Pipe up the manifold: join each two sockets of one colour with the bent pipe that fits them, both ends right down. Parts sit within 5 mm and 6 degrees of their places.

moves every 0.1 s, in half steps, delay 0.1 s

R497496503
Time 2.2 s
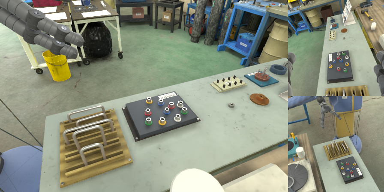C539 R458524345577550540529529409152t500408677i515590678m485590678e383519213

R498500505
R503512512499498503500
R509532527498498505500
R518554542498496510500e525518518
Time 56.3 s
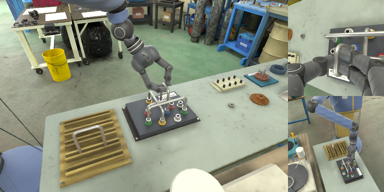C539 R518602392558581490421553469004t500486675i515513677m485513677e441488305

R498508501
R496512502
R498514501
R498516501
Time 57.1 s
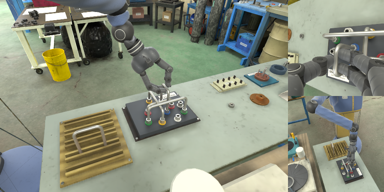C539 R519603392558581491421553469004t500486675i515513677m485512678e442489305

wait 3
R496500502
R496506502
R496510502
R498512501
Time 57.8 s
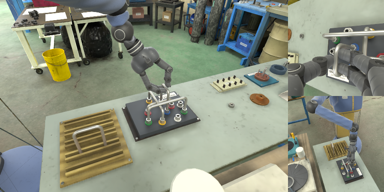C539 R518603392558581491421553469004t500486675i515513677m485512677e442489305

R499516503
R499520503
R498522501t500521490i500486494
R497524499
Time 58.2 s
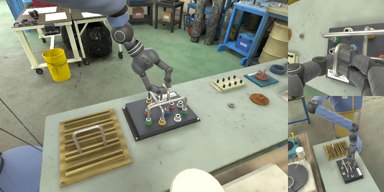C539 R519604392558581491421553469004t500485675i515512676m485511677e442491305

R496526502
R496524502
R496518500
R496510500
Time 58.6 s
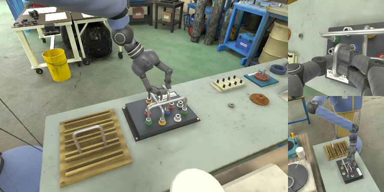C539 R519606392558581490421553469004t500484675i515511676m485511677e442491306

R496504500
R496500502
R496500502
R496500502
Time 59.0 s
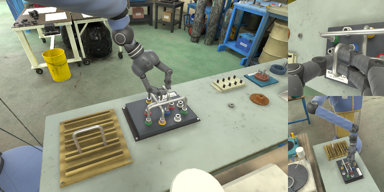C539 R519606392558581490421553469004t500485675i515512676m485511677e442491305

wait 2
R496496502t500513495i500491497m500490496
R496492502t500502499i500498499m500498499
R498492501t500499500i500501500m500501500
Rt500497500i500502500m500502500
Rt500496500i500503500m500502500
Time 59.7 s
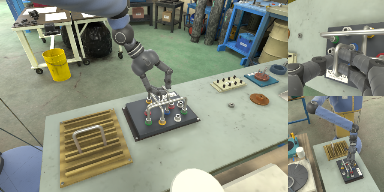C539 R519605392558581490421553469007t500484676i515514677m485514678e442491305

Ri500502499m500502499
Rt500499500
R496496502
R491486499
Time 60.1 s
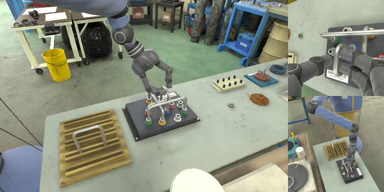C539 R519605392558581490421553469013t500480676i515516676m485516677e442491305

R483474496t500499500i500502501m500503500
R470464491502504499500i500503501
R458458483504510500500t500498501i500503501m500503501
R451462477507520501500e490466487
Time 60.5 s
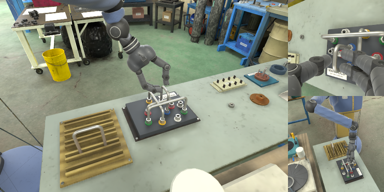C539 R513598389558581490420554473017t500480676i515519677m485519677e440487301

R447468473512528502500e487448501
R442474471513532499500i500501501m500501500e486446502
R438478468511534500500e485444504
R437482466512534502500e483446507
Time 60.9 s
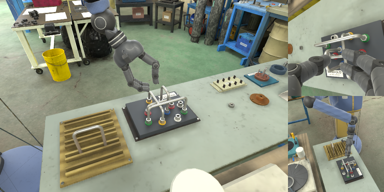C539 R502593383556582486417556494019t500478677i515520678m485520678e438477300

R437486466513534501500e482446508
R439490463513536499500e483452505
R439490463511536500500e481450512
R437494464511534500500e485464506
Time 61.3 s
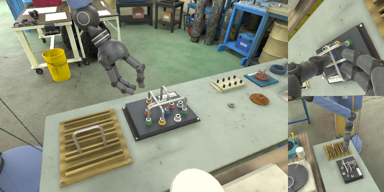C539 R487591374552583480420555524020t500478677i515520678m485521678e432461302

R437494466510534498500e491482495
R439496463510534498500e485466506
R440500461509534496500e485464511
R439498463509534496500e491482499
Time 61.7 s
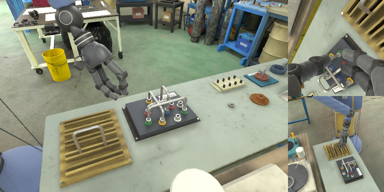C539 R475590367549584475430555545020t500478677i515520678m485521678e429455302

R439502463509536496500e490478502
R442504462509536496500e486468513
R441506460508534494500e490480507
R441508460508534494500e498498494
